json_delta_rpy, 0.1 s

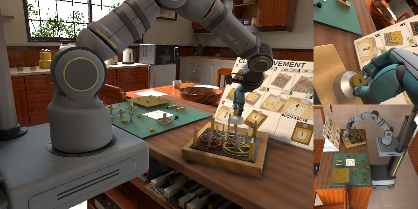R 572 -104 98, 0 0 -100, 75 66 0, 13, tips 12 25 104, 18 54 106, 4 48 104. Base. Camera -146 -468 323, 66 71 -26, 74 -68 1

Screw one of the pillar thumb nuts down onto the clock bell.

{"arm": {"position": {"x": 0.3, "y": -0.4, "z": -0.1}, "grip": 0.00}}
